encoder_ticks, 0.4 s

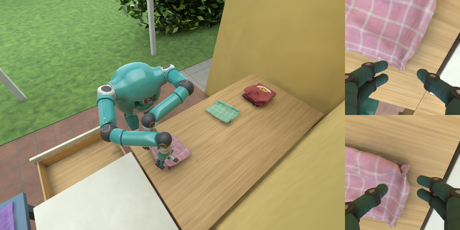R joints 118 43 -63 67 -92 102 -63, 623 -96 890, 1 0 -100, 39 -92 0, 45, tips 0 -32 145, 12 31 147, -12 31 146. L joints 140 25 -90 76 -67 82 11, 484 -114 888, 0 0 -100, 39 -92 0, 45, tips 0 31 145, 12 -31 146, -12 -30 146. Torso joints 338. Base. Camera 972 -279 1763, -55 35 -76, 51 86 2
3386,2540,1334,2814,1000,3209,1335,45,0,-32,145,12,31,147,-12,31,146,3643,2330,1020,2913,1284,2986,2172,45,0,31,145,12,-31,146,-12,-30,146,338,0,0,2048

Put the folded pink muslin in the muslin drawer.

3355,2533,1324,2823,985,3177,1339,45,0,-32,145,12,31,147,-12,31,147,3614,2322,1005,2922,1259,2957,2179,45,0,31,145,12,-31,146,-12,-30,146,338,0,0,2048
